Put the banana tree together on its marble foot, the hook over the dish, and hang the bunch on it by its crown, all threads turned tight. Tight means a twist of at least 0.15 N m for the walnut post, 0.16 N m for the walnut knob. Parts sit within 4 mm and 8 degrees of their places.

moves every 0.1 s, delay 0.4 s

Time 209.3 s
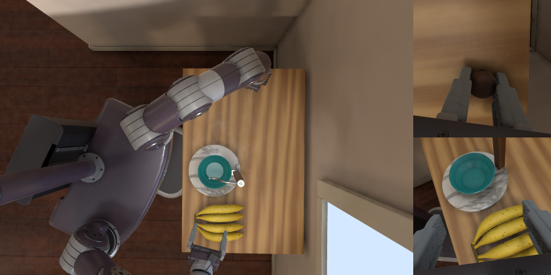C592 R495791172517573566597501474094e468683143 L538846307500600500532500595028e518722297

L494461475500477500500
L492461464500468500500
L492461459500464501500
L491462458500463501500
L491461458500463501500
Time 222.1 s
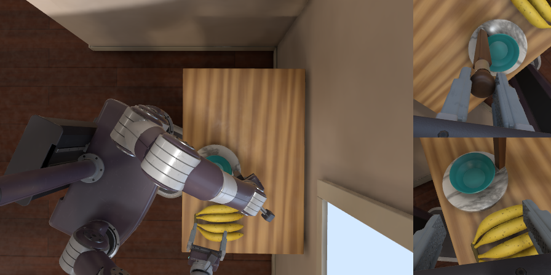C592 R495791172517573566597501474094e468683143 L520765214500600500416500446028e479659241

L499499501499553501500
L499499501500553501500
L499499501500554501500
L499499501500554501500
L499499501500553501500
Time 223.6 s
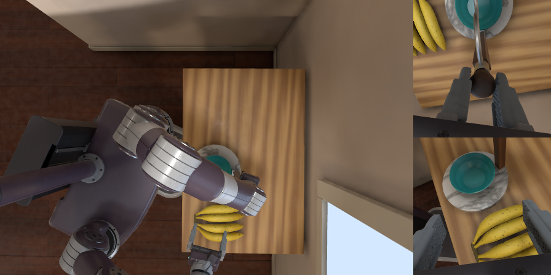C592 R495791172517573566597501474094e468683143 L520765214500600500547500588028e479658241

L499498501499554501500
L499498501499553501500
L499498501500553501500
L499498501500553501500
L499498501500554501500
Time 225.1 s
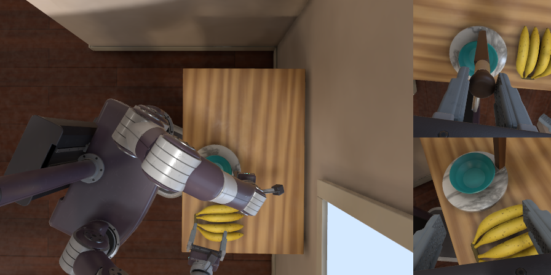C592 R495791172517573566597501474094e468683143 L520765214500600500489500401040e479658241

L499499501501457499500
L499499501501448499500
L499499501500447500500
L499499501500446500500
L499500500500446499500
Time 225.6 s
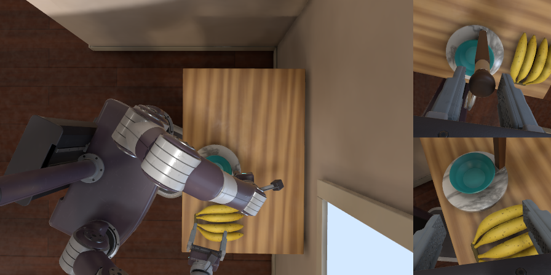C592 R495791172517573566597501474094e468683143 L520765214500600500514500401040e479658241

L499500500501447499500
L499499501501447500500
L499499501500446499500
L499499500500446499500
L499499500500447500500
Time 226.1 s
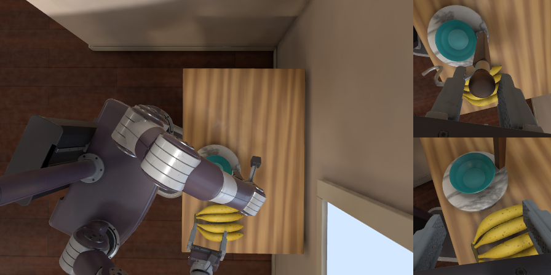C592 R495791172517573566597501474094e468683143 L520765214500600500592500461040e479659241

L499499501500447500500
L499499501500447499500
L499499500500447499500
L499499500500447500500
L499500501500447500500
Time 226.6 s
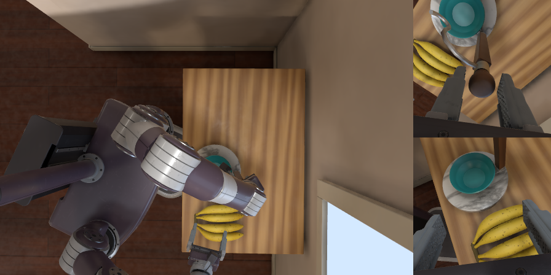C592 R495791172517573566597501474094e468683143 L520765214500600501580500559040e479659241

L499500501500446499500
L499499500500447499500
L499499500500447500500
L499499500500446500500
L499499501501446499500
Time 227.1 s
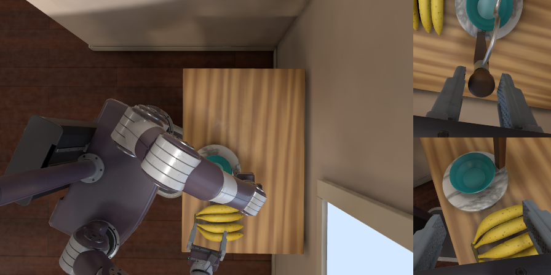C592 R495791172517573566597501474094e468683143 L520765214500600500490500600040e479659241

L499499501501447499500
L498499500500447499500
L499499500500447499500
L499500501500447499500
L499500501500450499500
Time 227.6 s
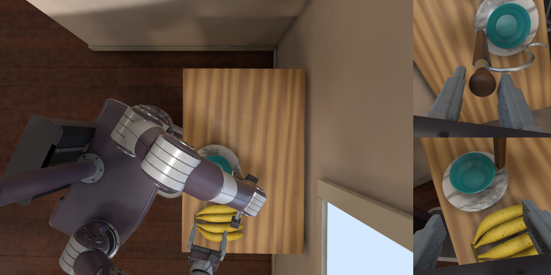C592 R495791172517573566597501474094e468683143 L520765214500600501409500542040e479659241

L499499501500469500500
hold
L499499500
hold
hold
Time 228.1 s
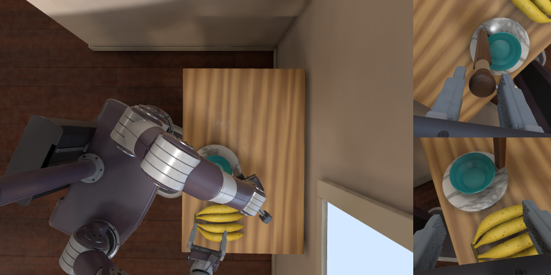C592 R495791172517573566597501474094e468683143 L520765214500600500414500449040e479659241

hold
L499499500500500500460
hold
L499500500
hold
L499500500500504500500
L499500500500523500500
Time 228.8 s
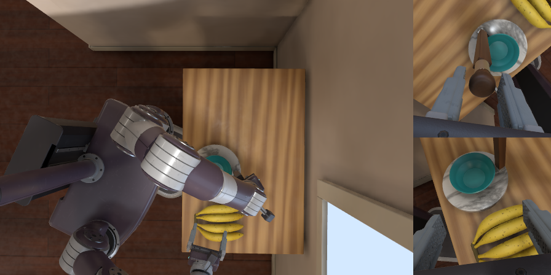C592 R495791172517573566597501474094e468683143 L520765214500600500416500446040e479659241

L499500500499543500500
L499500500499552500500
L499500500499553500500
L499500500499553501500
L499500500499553501500
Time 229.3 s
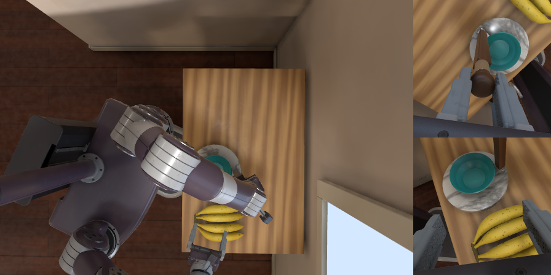C592 R495791172517573566597501474094e468683143 L520765214500600501408500460028e479659241

L499500500500553501500
L499500500500553501500
L499500500500553501500
L499499500500553501500
L499499500500554501500
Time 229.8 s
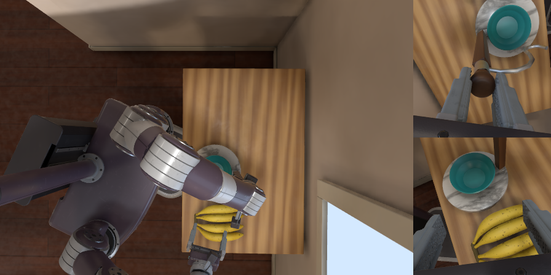C592 R495791172517573566597501474094e468683143 L520765214500600500418500558028e479659241

L499499500499554501500
L499499500499554501500
L499499500499553501500
L499499500499553501500
L499499500499553501500
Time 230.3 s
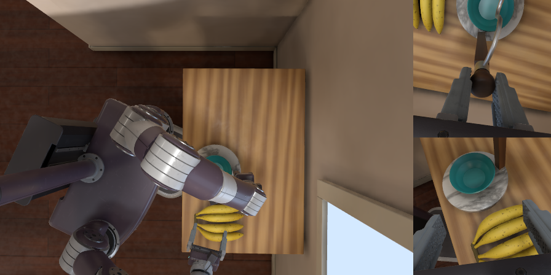C592 R495791172517573566597501474094e468683143 L520765214500600500508500600028e479659241

L499499500499554501500
L499499500499554501500
L499499500499553501500
Re499500500 L499499500499553502500e504498498
L499499500500553502500
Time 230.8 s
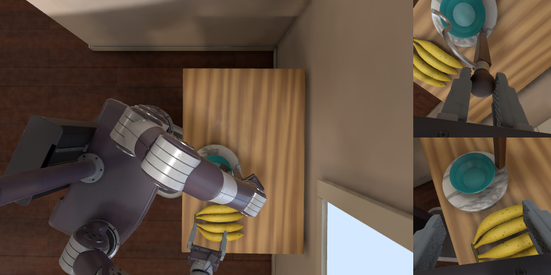C592 R495791172517573566597501474094e468683143 L520765214500600501590500544028e479659241

L499499500500554501500
L499499500500554501500
L499499500500553501500
L499499500499553501500
L499499500499550501500
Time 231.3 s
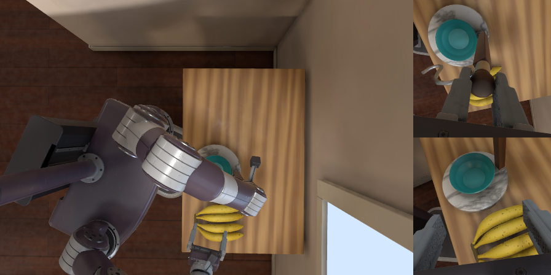C592 R495791172517573566597501474094e468683143 L520765214500600501584501445028e479658241

L499499500500531500500
L499499500500510500512
hold
hold
hold
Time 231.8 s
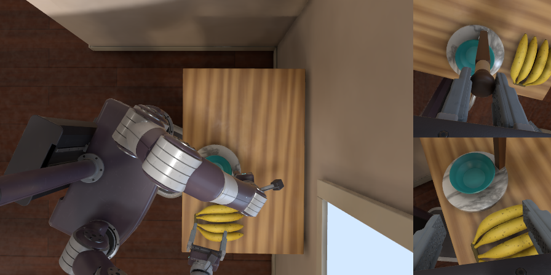C592 R495791172517573566597501474094e468683143 L520765214500600501497501400028e480659241

hold
hold
L498499501500496500500
L498499501500477499500
L499499501500457499500
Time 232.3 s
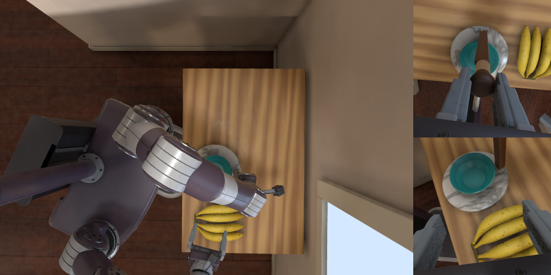C592 R495791172517573566597501474094e468683143 L520765214500600501489501401039e480659240

L499500500500448499500
L499500500500446500500
L499499501501447500500
L499499501501447499500
L499499500501447499500
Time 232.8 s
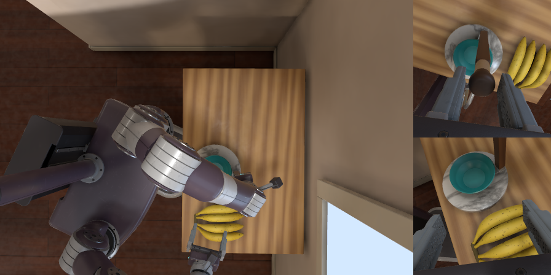C592 R495791172517573566597501474094e468683143 L520765214500600501523501403040e479658241

L499499500500447500500
L499499500500446500500
L499499501501447499500
L499499501501447499500
L499499500500447500500
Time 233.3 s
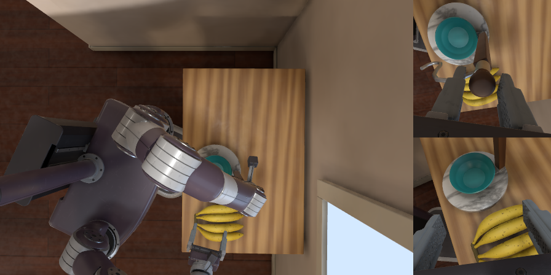C592 R495791172517573566597501474094e468683143 L520765214500600501596501470040e479659241

L499499500500447500500
L499500500501446499500
L499499500501446499500
L499499501500447499500
L499499501500447499500
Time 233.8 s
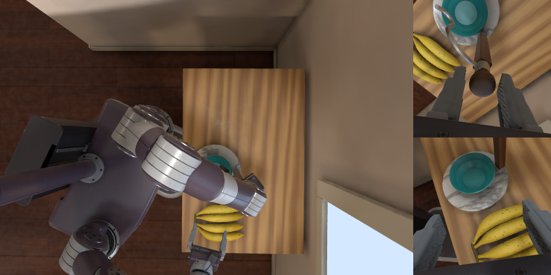C592 R495791172517573566597501474094e468683143 L520765214499600500574500567040e479659241

L499499501500447500500
L499500500500447500500
L499500500500446499500
L499499500501447499500
L499499501501447499500
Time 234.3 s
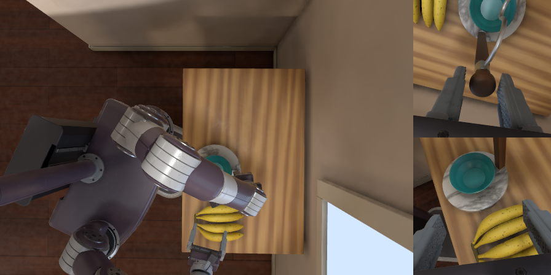C592 R495791172517573566597501474094e468683143 L520765214500600500479500598040e479659241

L499499501500447499500
L499499501500447499500
L499499501500447500500
L499499500500450500500
L499500500501469499500
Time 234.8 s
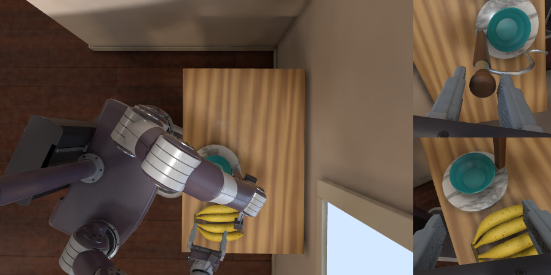C592 R495791172517573566597501474094e468683143 L520765214500600500405500532040e479659241

hold
L499499501500499500500
L499499501
hold
hold
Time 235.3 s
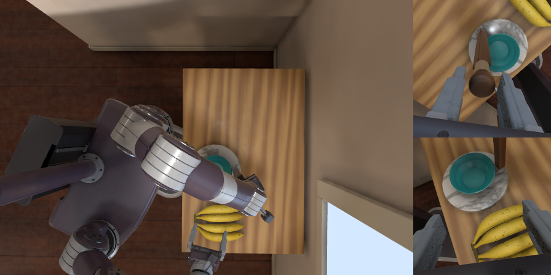C592 R495791172517573566597501474094e468683143 L520765214500600500415500447040e479659241

hold
L499499500500500500460
hold
hold
hold
L499499501500513500500
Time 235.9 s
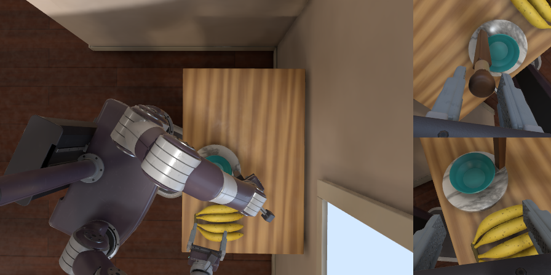C592 R495791172517573566597501474094e468683143 L520765214500600500416500446040e479659241

L499499501499535500500
L499499501499548500500
L499499501500553501500
L499499501500554501500
L499499501499553501500
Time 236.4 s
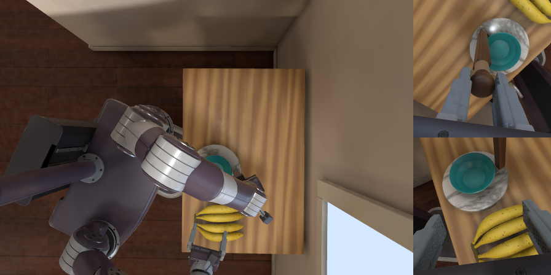C592 R495791172517573566597501474094e468683143 L520765214500600500408500460028e479659241

L499499501499553501500
L499499501500553501500
L499499501500554501500
L499499501500554501500
L500499500500553501500
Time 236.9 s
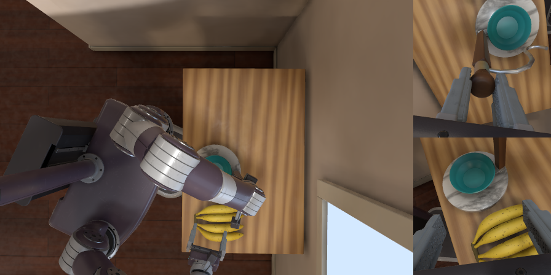C592 R495791172517573566597501474094e468683143 L520765214500600500418501557028e479659241

L500499500500553501500
L500499500500553500500
L500499500500554500500
L500499500500554500500
L500499500499554500500
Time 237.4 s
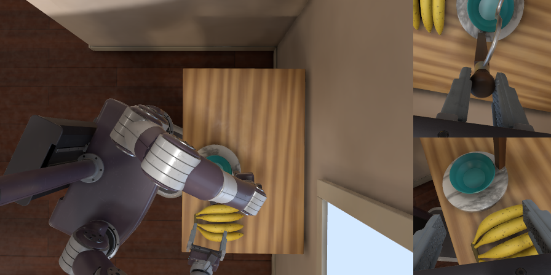C592 R495791172517573566597501474094e468683143 L520765214499600500508500600028e479659241

L499499500499554501500
L499499499499553501500
L499499499499553501500
L499499499499553501500
L499499499499554501500
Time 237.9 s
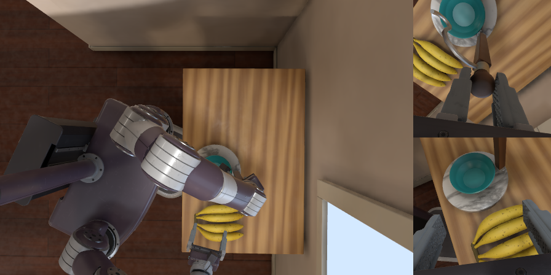C592 R495791172517573566597501474094e468683143 L520765214500600501590500544028e479659241

L499499499500554501500
L499499499500553501500
L498499500500553501500
L498499500500554501500
L498498500500553501500
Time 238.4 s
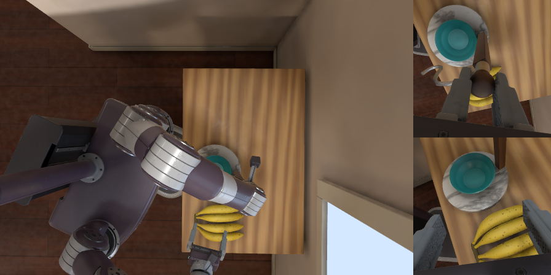C592 R495791172517573566597501474094e468683143 L520765214500600501583500445028e479659241

L498498500500541501500
L498498500500519500500
L498498500500504500512
hold
hold
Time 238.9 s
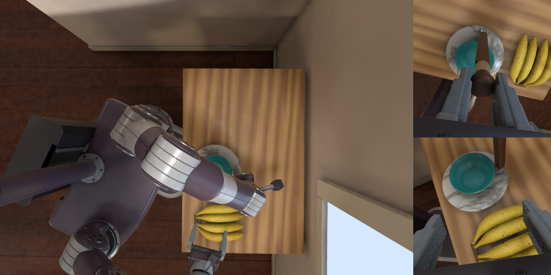C592 R495791172517573566597501474094e468683143 L520765214500600501498501400028e479659241

hold
L500500501500489500500
L500500501500468500500
L499500501500455500500
L498499501500451499500
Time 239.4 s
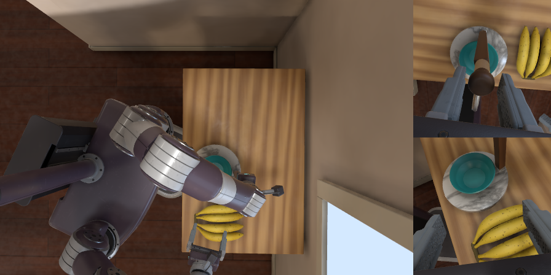C592 R495791172517573566597501474094e468683143 L520765214500600501489501401040e479659241

L498499500501450499500
L499499500501450500500
L499499500500451500500
L499499501500451499500
L499499501501451499500
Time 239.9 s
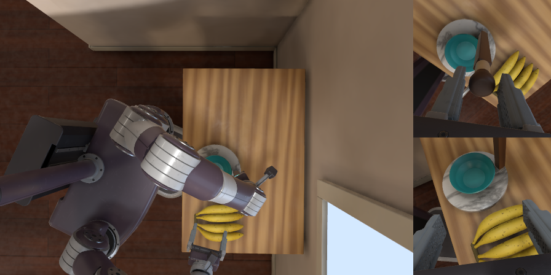C592 R495791172517573566597501474094e468683143 L520765214500600500556500417040e479659241

Re499500500 L499499500501451500500e504498498
L499499500500451500500
L499500501500451499500
L499500501501451499500
L499499500500451500500
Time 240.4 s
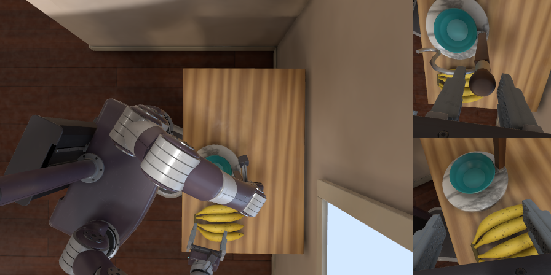C592 R495791172517573566597501474094e468683143 L520765214500600501600500498040e479659241

L499499500500450500500
L499499501500450499500
L499499500500451499500
L499499500500451500500
L499499501501451500500
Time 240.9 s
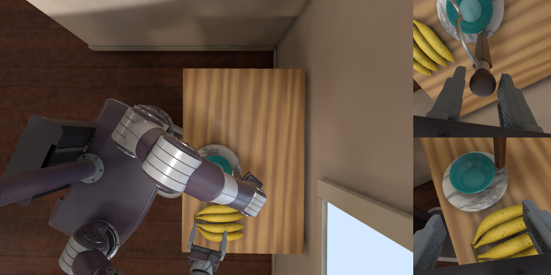C592 R495791172517573566597501474094e468683143 L520765214499600500559500581040e480659241

L499500501501450499500
L499500500500451499500
L499499500500451499500
L499499501500450499500
L499499501500451499500
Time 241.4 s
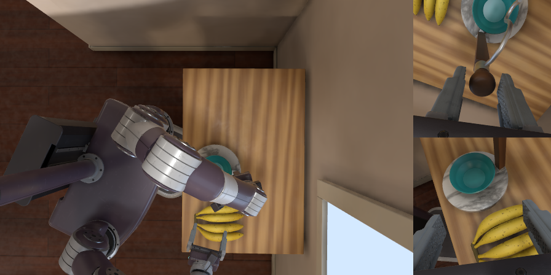C592 R495791172517573566597501474094e468683143 L520765214499600501467499595040e479659241

L499499500500463500500
L499499500500483500500
hold
L499499501500500500500
hold
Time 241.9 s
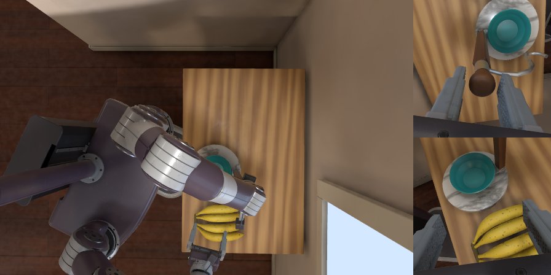C592 R495791172517573566597501474094e468683143 L520765214500600500405500530040e479658241

L499500500500500500460
hold
hold
L499499501
L499499501500512500500
L499499501500534500500
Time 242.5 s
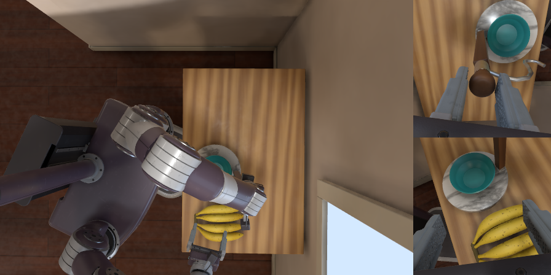C592 R495791172517573566597501474094e468683143 L520765214500600500402500522028e479659241

L499499501499548500500
L499499501499551500500
L499499500500552500500
L500499500500552500500
L500499500499552501500
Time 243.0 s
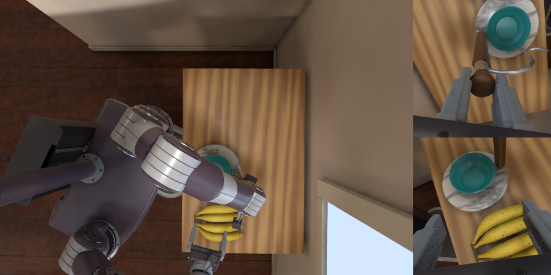C592 R495791172517573566597501474094e468683143 L520765214500600500416500554028e479659241

L500499500499552501500
L500499500499552500500
L500499500499552500500
L500499500499552500500
L499499500499552500500
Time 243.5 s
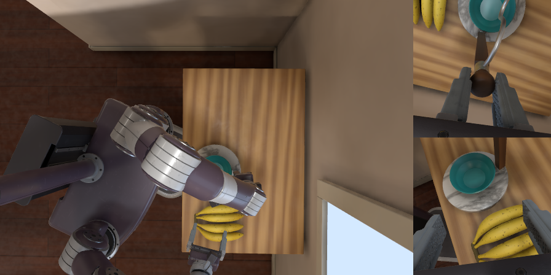C592 R495791172517573566597501474094e468683143 L520765214499600500500500600028e479659241

L499499499499552501500
L499499499499552501500
L499499499499552501500
L499499499499552501500
L499499499499552501500
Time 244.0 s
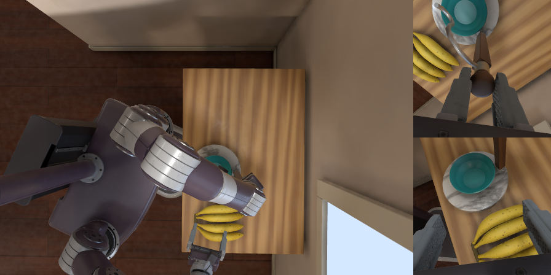C592 R495791172517573566597501474094e468683143 L520765214500600501585499553028e479659241

L499499499499552501500
L499499499500543501500
L498499500500528501500
L498498500500519501500
L498498500500516501500
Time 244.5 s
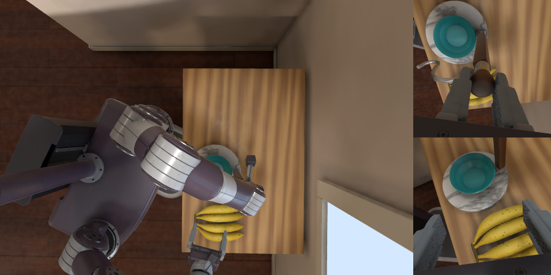C592 R495791172517573566597501474094e468683143 L520765214501600500590499456028e479659241

L498498500500513501500
L498498500500508500500
L498498500500506500500
L498498500500506500500
L498498500500505500500
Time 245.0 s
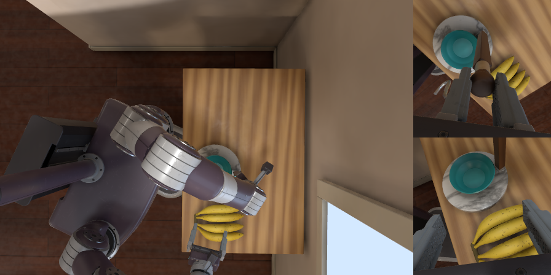C592 R495791172517573566597501474094e468683143 L520765214500600500560500420028e479659241

L498498500500505500500
L498498500500506500500
L498498500500506500500
L498498500500506500500
L498499500500499500500
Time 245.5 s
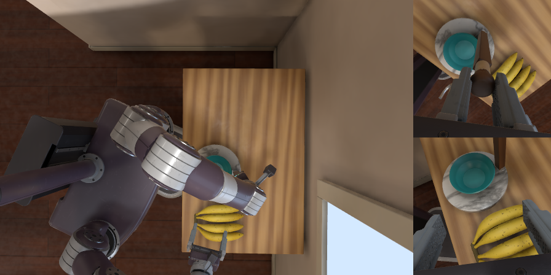C592 R495791172517573566597501474094e468683143 L520765214500600500551500414028e479659241

hold
hold
hold
hold
L498499500500500500500
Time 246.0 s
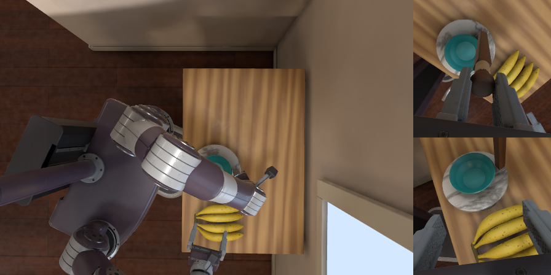C592 R495791172517573566597501474094e468683143 L520765214500600500547500411028e479659241

L498499500500502500500
hold
L498499500500502500500
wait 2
L498499500500501500516
hold
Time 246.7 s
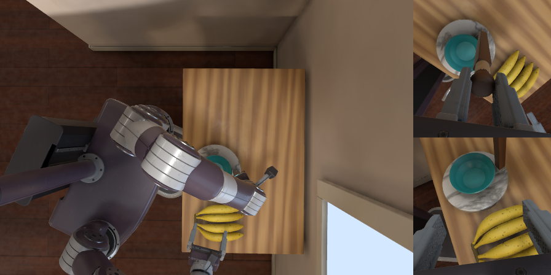C592 R495791172517573566597501474094e468683143 L520765214500600500546500411028e479659241

hold
hold
hold
hold
hold
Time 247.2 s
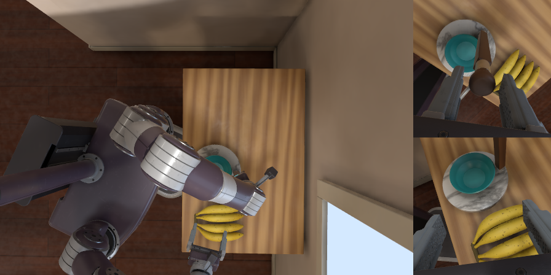C592 R495791172517573566597501474094e468683143 L520765214500600500545500410044e479659241

L499499501
hold
R499499501500500500461 L499498501
R499499500499497499500 L499491500
R498500499497493498500 L500484501500499500500
R497500497493488497500 L503480507499496498500
R497499495490482495500 L509482516497491495500
R496499493487476493500 L517495530495484491500
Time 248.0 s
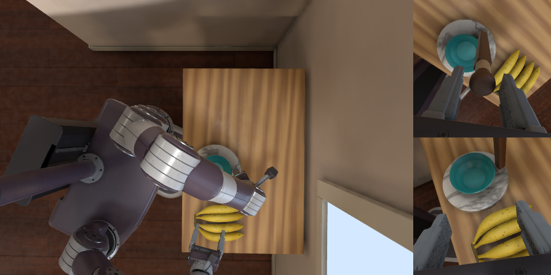C592 R495791172516573566597501475064e468683143 L520765214500600500544500410044e479659241

R496500492484470492500 L524508541494478487500
R497500490483467491500 L526514546494475485500
R497500488482466490500 L524515548494474484500
R497501487482466489500 L520515550495474483500
R498501487483466489500 L517514552496475484500
